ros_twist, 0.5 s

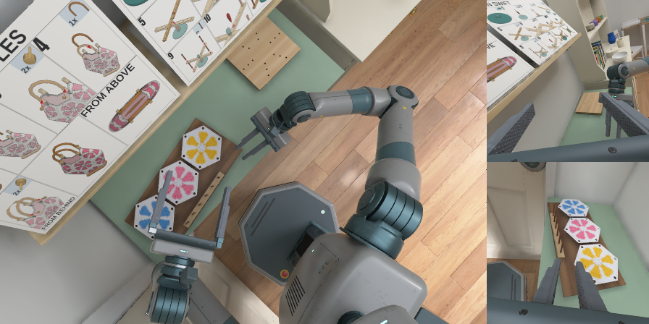R 438 -202 165, 29 69 -66, 94 -34 6, 29. L 465 -63 479, 35 -89 -29, -92 -27 -28, 128. Camera 382 -136 1201, 3 -4 -100, -84 -54 -1

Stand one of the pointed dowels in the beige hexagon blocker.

right_twist: {linear: {x: 0.035, y: 0.130, z: -0.083}, angular: {x: -0.25, y: 0.18, z: 0.17}}
right_gripper: {position: 0.029}
left_twist: {linear: {x: 0.000, y: 0.001, z: 0.000}, angular: {x: 0.00, y: 0.00, z: 0.00}}
left_gripper: {position: 0.128}
